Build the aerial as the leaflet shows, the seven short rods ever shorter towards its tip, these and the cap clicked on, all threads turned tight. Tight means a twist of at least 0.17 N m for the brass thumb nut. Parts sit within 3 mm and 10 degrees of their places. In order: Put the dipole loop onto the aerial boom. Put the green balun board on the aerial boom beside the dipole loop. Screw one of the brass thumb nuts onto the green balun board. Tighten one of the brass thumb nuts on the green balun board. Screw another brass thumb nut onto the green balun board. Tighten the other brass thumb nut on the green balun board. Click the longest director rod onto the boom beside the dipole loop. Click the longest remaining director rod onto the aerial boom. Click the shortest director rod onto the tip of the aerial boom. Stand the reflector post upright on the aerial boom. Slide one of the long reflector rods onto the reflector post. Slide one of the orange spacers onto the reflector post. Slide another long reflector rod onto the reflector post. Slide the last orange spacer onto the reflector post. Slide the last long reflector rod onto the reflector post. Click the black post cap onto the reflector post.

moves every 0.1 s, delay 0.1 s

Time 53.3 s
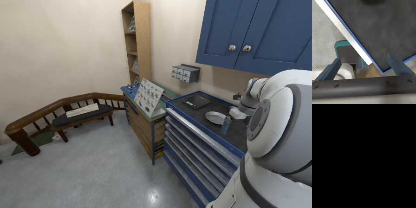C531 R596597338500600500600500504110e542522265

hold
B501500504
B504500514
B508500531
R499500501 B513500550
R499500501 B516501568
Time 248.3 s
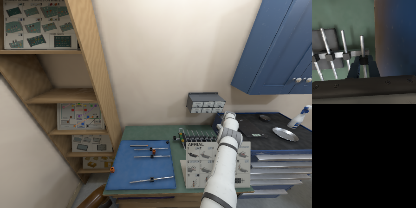C531 R645685415500600500600500504017e594608339

hold
R500501500500501500500
R500504501
R500507503
R500508503
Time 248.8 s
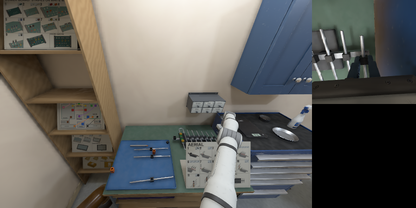C531 R645687415500600500600500503017e594609340

R500507503
R500507501
R500506500
R500507500
R500506500
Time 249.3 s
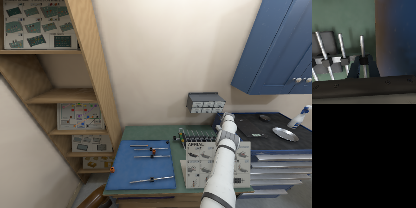C531 R645690416500600500600500503017e594615340

hold
hold
R500507500
R500510500
R500511500
R500510500
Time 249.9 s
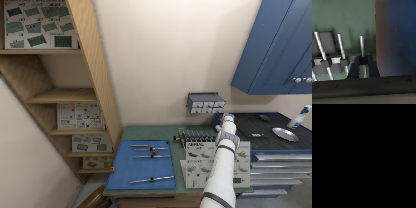C531 R645691417500600500600500503017e594616341

R500505500
R500500500
R500498500
R500497500
hold
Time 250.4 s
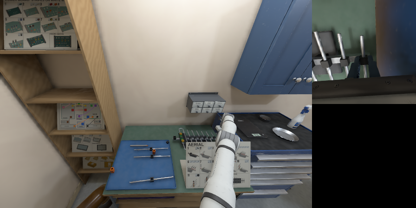C531 R645691416500600500600500503017e594615340

R500496500
hold
hold
R500496500501500500513
hold
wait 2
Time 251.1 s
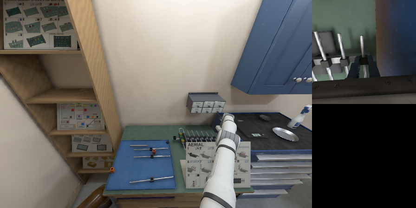C531 R645691416500600500600500503023e594613340

hold
hold
R499494500
R498481500
R487475500500502500500
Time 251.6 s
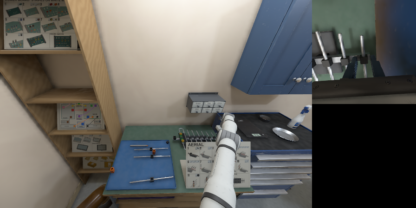C531 R645689416500600501600500503030e594611340

R467480498500506500500
R448487497499509500500
R438492497499511500500
R434495497500511501500
R433497497500511501500
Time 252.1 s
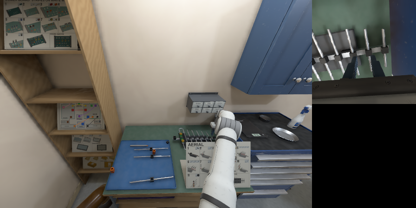C531 R624681415500600500600500490030e581584340

R433496497500512500500
R433497497499512500500
R432497497500512501500
R433497497500511501500
R433496497500512501500
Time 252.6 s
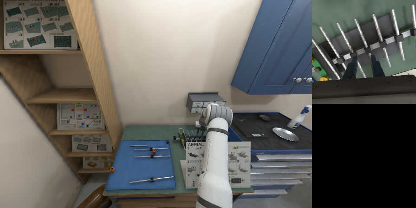C531 R589680413500600501595500470030e563569339

R433497497499512500500
R432497497499512500500
R432497497500511501500
R433496497500511501500
R434497497500511501500
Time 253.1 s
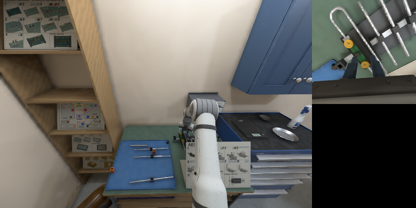C531 R555678411500600500587500451030e545562338

R437501498500511500500
R445508498500510500500
R457516498500508501500
R471524498500505501500
R483528499
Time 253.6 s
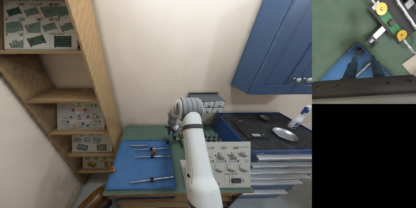C531 R528682410500600500578500437030e532564340

R492527500500501500500
R497520500
R499510500
R500502500
hold
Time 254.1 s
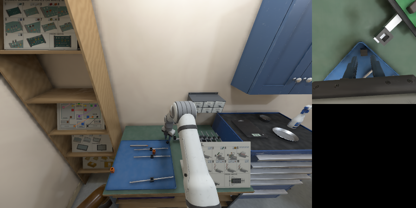C531 R525692410500600500577500436030e531569343

hold
R501508500500501500500
R502517501500502500500
R502520501
R501516501
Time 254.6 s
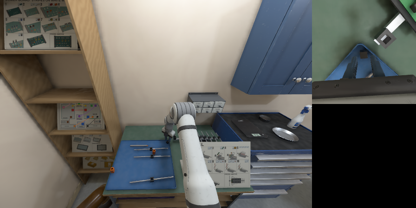C531 R525697410500600500576500435030e531573345

R500513499
R500511499
R500507500
hold
hold
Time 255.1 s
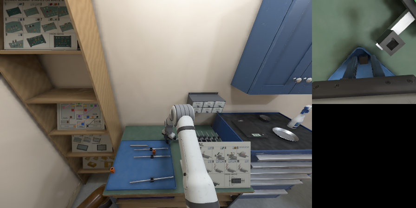C531 R525702410500600500576500435030e531576347

hold
R500500500500500500470
hold
hold
hold
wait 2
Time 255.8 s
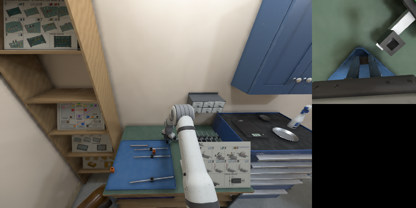C531 R525702410500600500576500435019e531576347

R500493499
R500481500
R495476498500507500500
R488481495500518500500
R480493492500528500500
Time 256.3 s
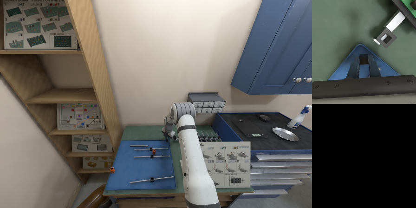C531 R524695409500600500571500430019e530572345

R476503492500533500500
R479511492499529501500
R487516495500518501500
R495514498500508500500
R499510499
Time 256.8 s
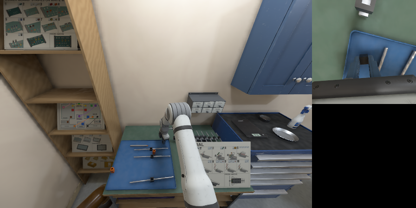C531 R515699406500600500535500406019e525572344

R500506500
R500506500
R500504500
hold
hold
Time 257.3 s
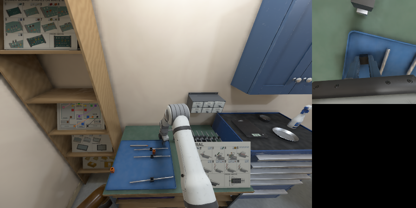C531 R515702406500600500534500406019e525574345

R500500500500500500510
R500500500500500500506
hold
hold
hold
hold
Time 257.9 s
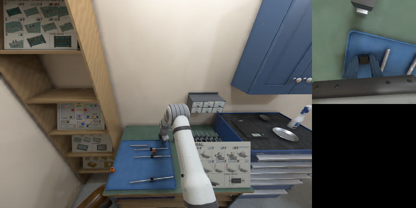C531 R515702406500600500534500406025e525574345

R500497500
R499488500500499500500
R496479500500495500500
R488480500502482498500
R478487501503469496500
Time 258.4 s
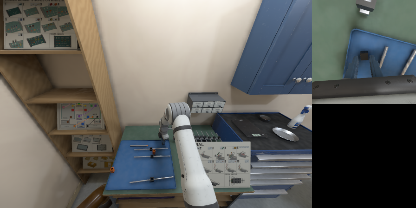C531 R513696406501600501544500410025e523570343

R471493502504460495500
R469495503504457495500
R469496503505455495500
R467496503506455496500
R466497503507455498500
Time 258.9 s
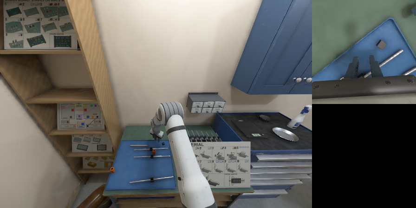C531 R499693407505599510590500457025e515569340

R466497502507456499500
R467496502507456500500
R466496502507456501500
R466496502507456502500
R466497502507457503500
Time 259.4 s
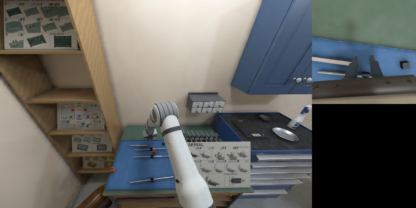C531 R480692408490597522592500540025e508567336

R467497501506458504500
R468497500505458504500
R467496499504457505500
R465496499504456506500
R465497498503457507500
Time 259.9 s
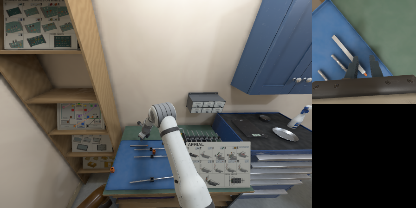C531 R465690408470594516548500588025e507569337

R468499497502458507500
R476503497501469505500
R487510498500482503500
R495510499500493501500
hold
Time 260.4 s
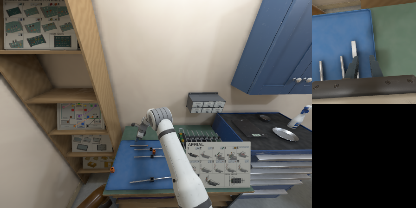C531 R453692407458591498497500600025e504578342

hold
hold
hold
R501505491500500500497
R501510483
R500514480
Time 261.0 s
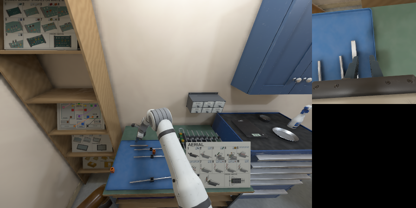C531 R453694404458591498496500600022e504578342

R500515485
R501517492
R501517497
R500513499
R500507500
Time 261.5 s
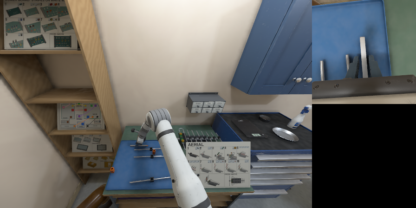C531 R453702399458591498496500600022e503581343

R500503500
hold
hold
R500500500500500500478
hold
hold
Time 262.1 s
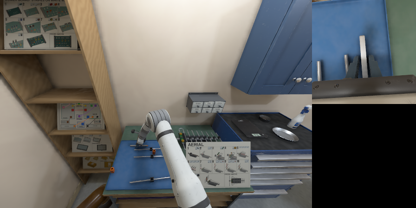C531 R453703400458591498496500600022e503582343

hold
hold
hold
R500494499
R501481500
R506469501500500497500
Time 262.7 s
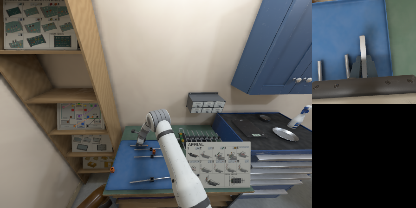C531 R454700399458591498496500600011e503580342

R516463502500500492500
R530467503500500485500
R545476506500500477500
R555485507500500472500
R559488508500500470500
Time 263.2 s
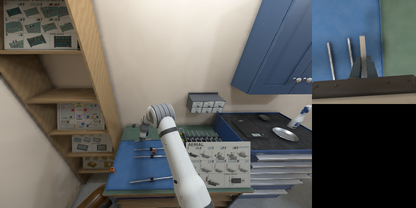C531 R470686402485599499497500600011e506569337

R561487508501500469500
R561486508501500468500
R561486508501500468500
R560485508500500468500
R561484508500500468500
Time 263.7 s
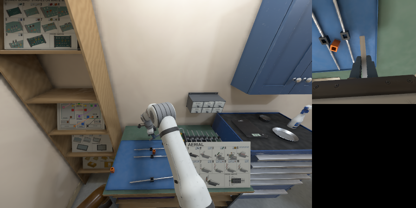C531 R498680406532595501497500600011e507568337

R560483508500499469500
R560483508501499469500
R559482508501500468500
R557483507500500469500
R554484507500500471500
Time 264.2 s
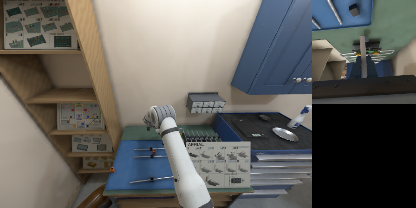C531 R530671411579562502497500600011e508576342

R542491505500500477500
R525502503500500485500
R510508501
hold
hold
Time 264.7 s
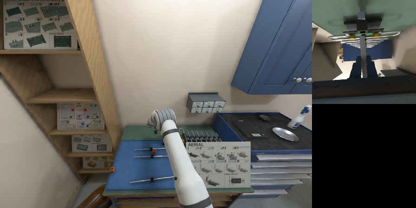C531 R542670412591542502497501600011e510583346

hold
R500500500
R500501500
R500503501
R499506501
R500508501
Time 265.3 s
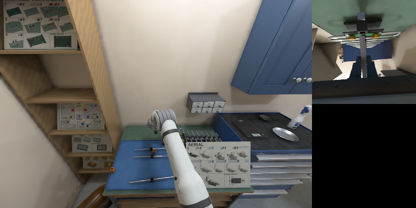C531 R542671413591542502497501600011e510584347

R501508500
R501506500
R501506500
hold
hold
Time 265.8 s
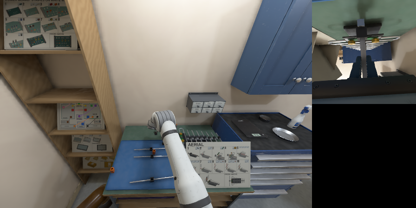C531 R542674413590543502497501600011e510586348

hold
R501504500
R501509499
R501512500
R501511500
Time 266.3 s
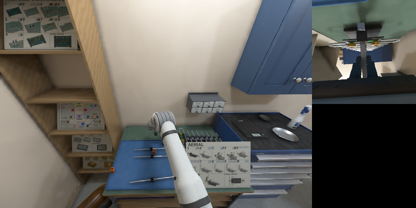C531 R542677413590543502497501600011e509588348

R501507500
hold
hold
R501504500500500500523
hold
hold
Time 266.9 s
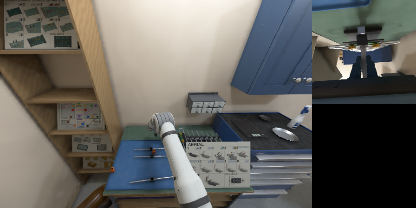C531 R542679413591542502497500600014e509590349

hold
hold
hold
R493497500
R480490500
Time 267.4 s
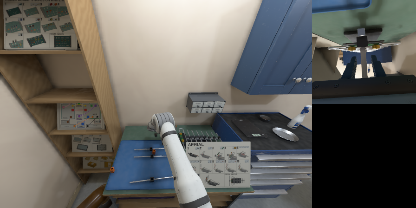C531 R542679413591542502497500600034e509590349

R468485497500500503500
R463483492500500507500
R457491484500499513500
R447508477500499520500
R439521472499499525500
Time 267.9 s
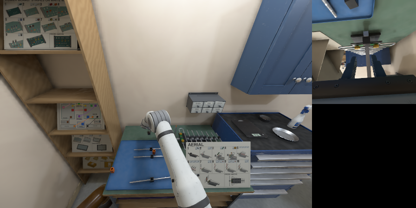C531 R524674409585553503496500600034e503583344

R436526471499498527500
R437526472499498526500
R438525472499499525500
R450524477499499521500
R470522486499499514500
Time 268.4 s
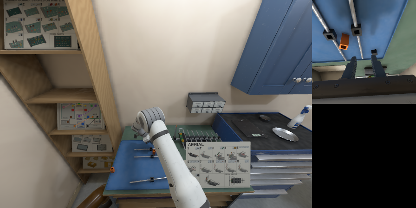C531 R493687394554584504493500600034e495574335

R488517494499500507500
R496510498
hold
hold
hold
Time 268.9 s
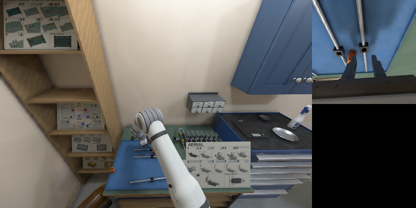C531 R488693392547588503493500600034e493574334

R501511501
R501521501
R501525501
R500520501
R500512500
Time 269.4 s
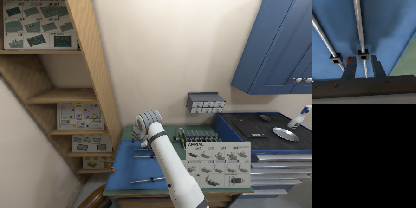C531 R488701392547588503493500600034e492580337

hold
R500500500
hold
hold
R500500500500500500466
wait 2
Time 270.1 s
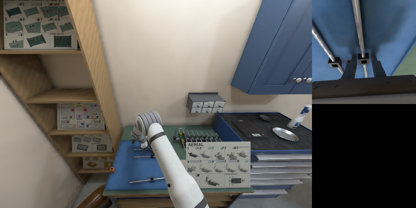C531 R488702392547588503493500600029e492581337

hold
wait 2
R501493500
R501480500
R505465502500504500500
R513454504500511500500
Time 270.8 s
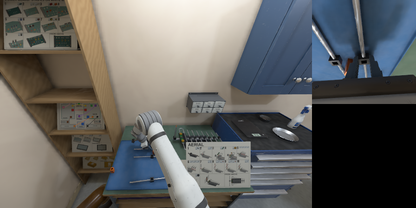C531 R488699392547588503493500600023e493579336

R524452508500520500500
R535454512500529500500
R542457514499535500500
R545459515499538500500
R545459515499538499500
